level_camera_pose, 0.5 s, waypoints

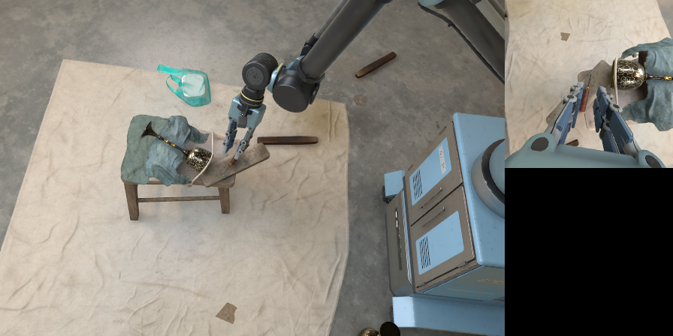R 37 1038 615, -21 91 -36, -87 -1 49, 26. Camera 1436, 7 88 47, 100 -8 0
R509760404479591464413499549026

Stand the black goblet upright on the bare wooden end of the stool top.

R504747404479595478405485526026
